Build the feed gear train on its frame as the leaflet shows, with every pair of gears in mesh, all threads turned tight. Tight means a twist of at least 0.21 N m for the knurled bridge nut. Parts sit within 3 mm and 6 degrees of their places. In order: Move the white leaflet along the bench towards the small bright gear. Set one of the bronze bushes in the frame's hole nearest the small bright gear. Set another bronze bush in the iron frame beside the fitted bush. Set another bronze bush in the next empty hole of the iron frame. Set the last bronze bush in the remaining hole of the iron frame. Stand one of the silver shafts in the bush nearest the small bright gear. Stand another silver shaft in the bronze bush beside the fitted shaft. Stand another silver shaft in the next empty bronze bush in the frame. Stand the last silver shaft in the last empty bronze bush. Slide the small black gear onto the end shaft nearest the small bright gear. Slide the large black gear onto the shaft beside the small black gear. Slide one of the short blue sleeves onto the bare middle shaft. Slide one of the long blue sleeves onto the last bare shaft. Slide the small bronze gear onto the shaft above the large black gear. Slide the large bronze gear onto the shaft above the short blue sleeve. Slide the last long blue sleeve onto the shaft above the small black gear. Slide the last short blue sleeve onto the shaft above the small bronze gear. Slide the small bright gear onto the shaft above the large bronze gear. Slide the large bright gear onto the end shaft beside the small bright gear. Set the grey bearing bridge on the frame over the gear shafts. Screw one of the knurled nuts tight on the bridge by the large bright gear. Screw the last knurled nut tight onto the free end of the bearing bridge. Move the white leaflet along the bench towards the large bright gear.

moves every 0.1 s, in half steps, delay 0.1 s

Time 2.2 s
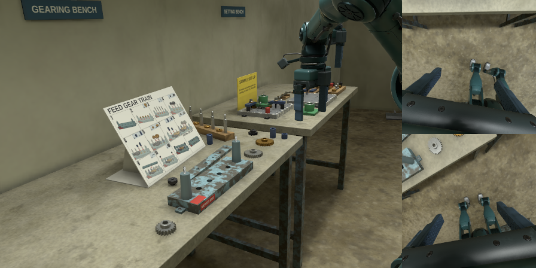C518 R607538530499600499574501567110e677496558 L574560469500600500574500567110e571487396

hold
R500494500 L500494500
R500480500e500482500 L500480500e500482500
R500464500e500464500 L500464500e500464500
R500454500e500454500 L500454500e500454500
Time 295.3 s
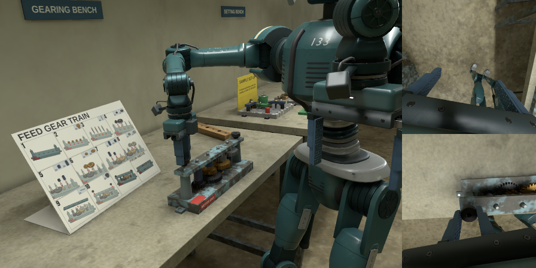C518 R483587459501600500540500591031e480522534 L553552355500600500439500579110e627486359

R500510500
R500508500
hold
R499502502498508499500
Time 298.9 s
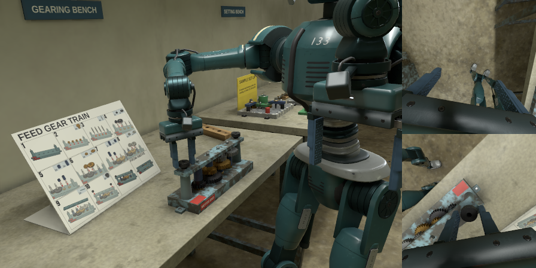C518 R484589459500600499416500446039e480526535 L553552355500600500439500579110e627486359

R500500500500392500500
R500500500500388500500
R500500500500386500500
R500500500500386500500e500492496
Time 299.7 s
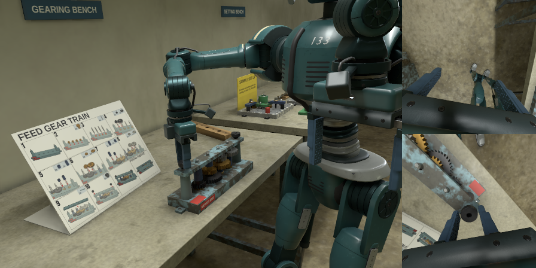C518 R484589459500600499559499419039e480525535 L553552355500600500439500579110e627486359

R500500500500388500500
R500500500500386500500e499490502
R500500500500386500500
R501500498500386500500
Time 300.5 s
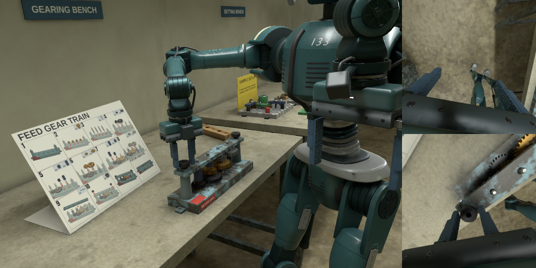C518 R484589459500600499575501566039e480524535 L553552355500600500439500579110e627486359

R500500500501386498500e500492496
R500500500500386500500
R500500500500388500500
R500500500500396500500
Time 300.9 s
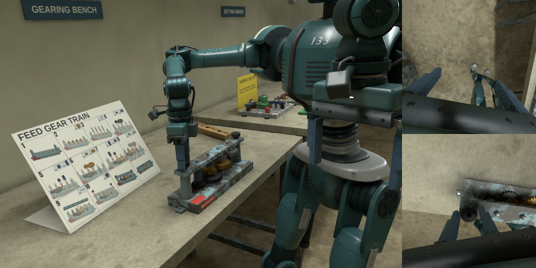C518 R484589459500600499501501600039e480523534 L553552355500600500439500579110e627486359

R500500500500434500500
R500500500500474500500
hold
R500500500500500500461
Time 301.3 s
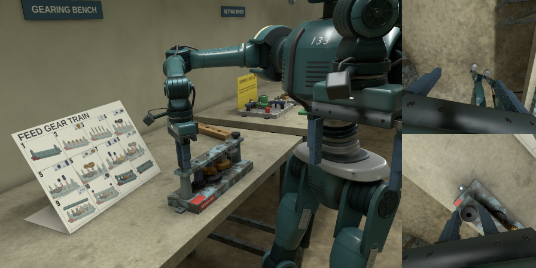C518 R484589459500600500461500592039e480523534 L553552355500600500439500579110e627486359

hold
hold
hold
R500500500500508500500
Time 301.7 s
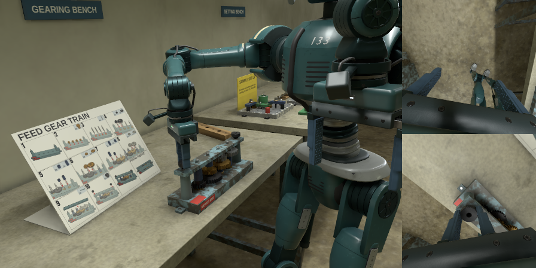C518 R484589459500600500461500592031e480523534 L553552355500600500439500579110e627486359

R500500500500548500500
R500500500500590500500
R500500500500608500500e500500500
R500500500500612500500
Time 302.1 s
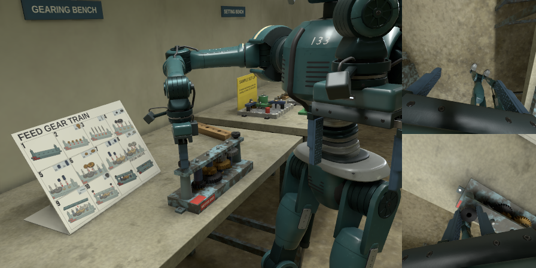C518 R484589459501600500504500600031e480523534 L553552355500600500439500579110e627486359

R500500500500614500500
R500500500500614500500
R499500502500612500500e500498500
R499500502500612500500
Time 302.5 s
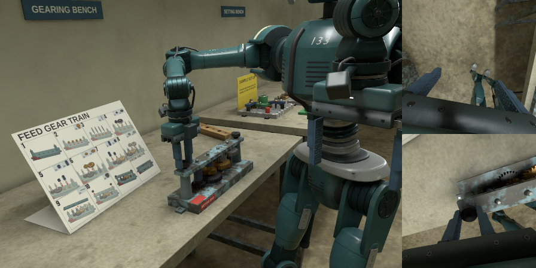C518 R484589459501600499583500555031e480524535 L553552355500600500439500579110e627486359

R499500502500612500500
R499500502500614500500
R499500502500614500500
R499500502502614501500
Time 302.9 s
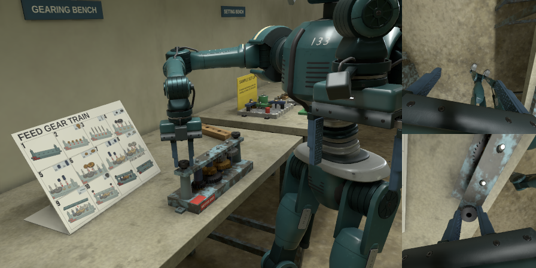C518 R484589459500600499599499486031e480525535 L553552355500600500439500579110e627486359

R499500502502614501500e500498496
R502500501500614500500
R502500501500614500500
R502500501500614500500
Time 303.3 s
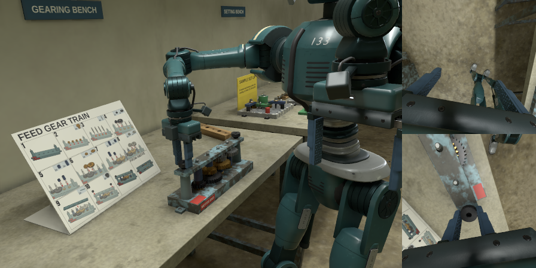C518 R483589459500600499556499417031e480525535 L553552355500600500439500579110e627486359

R502500501500614500500
R502500501500614500500e500500500
R502500501500612500500
R502500501501612498500
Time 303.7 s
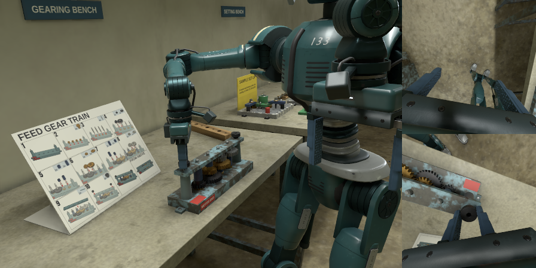C518 R483589459500600499475499403031e480526535 L553552355500600500439500579110e627486359

R502500501501612498500
R500500500500606500500e500502500
R500500500500568500500
hold
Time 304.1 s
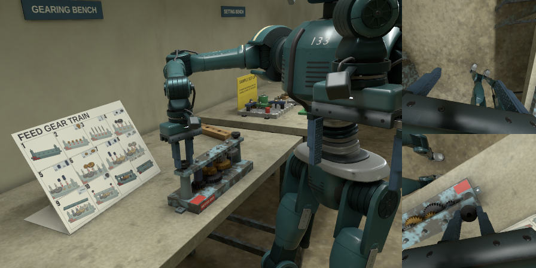C518 R483589459500600499415499447031e480527535 L553552355500600500439500579110e627486359

R500500500500504500500
hold
R500500500500500500510
R500500500500500500508
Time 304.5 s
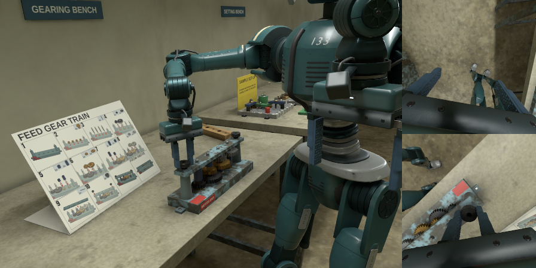C518 R483589459500600499413500452031e480527535 L553552355500600500439500579110e627486359

hold
hold
R500500500500492500500
R500500500500454500500
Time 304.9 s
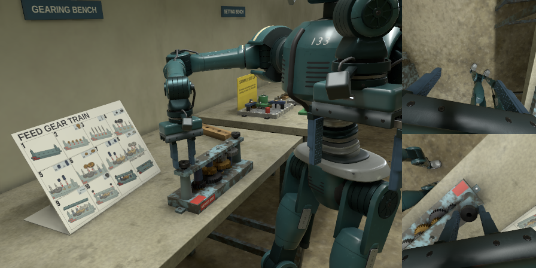C518 R484589459500600499414500450039e480527535 L553552355500600500439500579110e627486359

R500500500500412500500
R500500500500392500500
R500500500500388500500e500492496
R500500500500386500500
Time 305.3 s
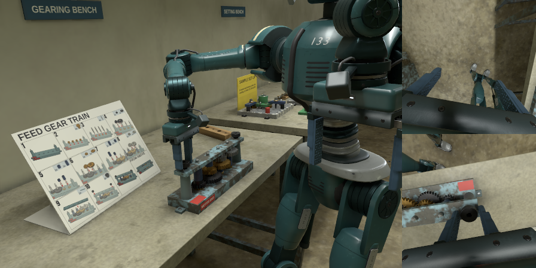C518 R484589459500600499479499402039e480526535 L553552355500600500439500579110e627486359

R500500500500386500500
R500500500500388500500
R500500500500388500500
R500500500500386500500
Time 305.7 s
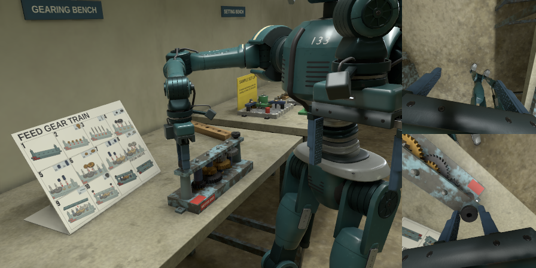C518 R484589459500600499558499419039e480525535 L553552355500600500439500579110e627486359

R500500500500386500500e500492496
R500500500500386500500
R500500500500386500500
R500500500500388500500
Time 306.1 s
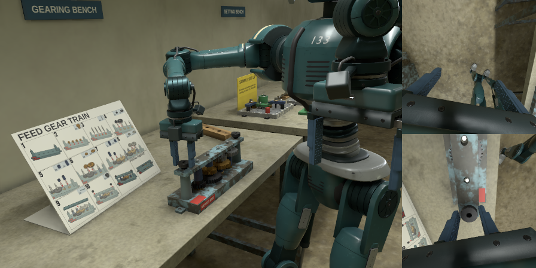C518 R484589459500600499598500478039e480524535 L553552355500600500439500579110e627486358

R500500500500386500500
R500500500500386500500
R500500500500388500500e499490502
R500500500500388500500
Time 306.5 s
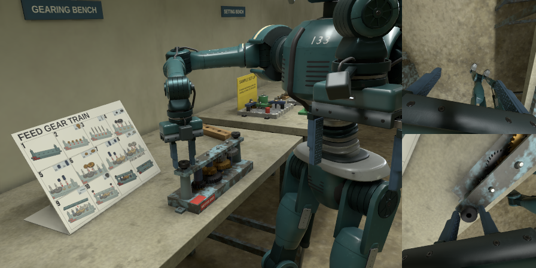C518 R483589459500600499575501566039e480523535 L553552355500600500439500579110e627486359

R500498500500388500500
R501498498500386500500
R500500500500386500500
R500502500500386500500
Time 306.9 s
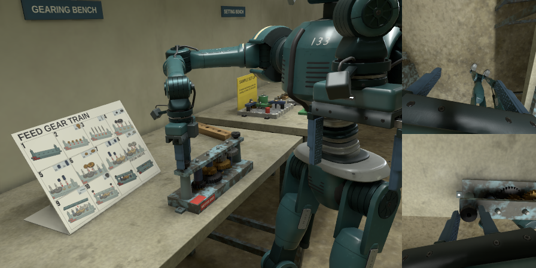C518 R484589459500600499511501599039e480523535 L553552355500600500439500579110e627486359

R500500500500396500500
R500500500500434500500
hold
R500500500500496500500
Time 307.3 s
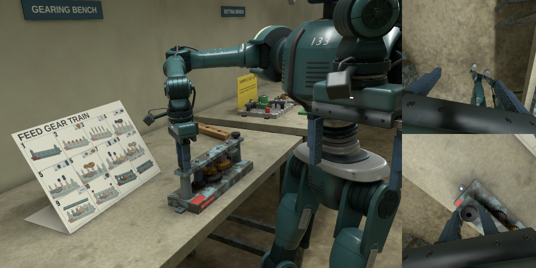C518 R484589459500600499462501592039e480523535 L553552355500600500439500579110e627486359

R500500500500500500461
hold
hold
hold
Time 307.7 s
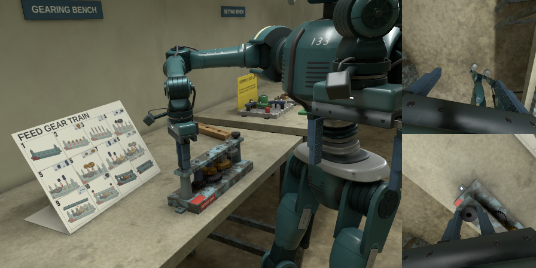C518 R484589459500600499462501592031e480523535 L553552355500600500439500579110e627486359

R500500500500508500500
R500500500500546500500e500494496
R500500500500588500500
R500500500500610500500
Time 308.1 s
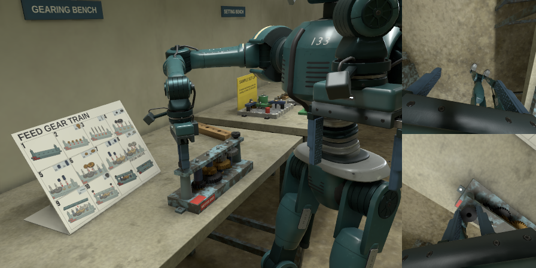C518 R484589459500600499504501600031e480523535 L553552355500600500439500579110e627486359

R500500500500614500500
R500500500500612500500
R500500500500612500500
R499500502500614500500e500498500
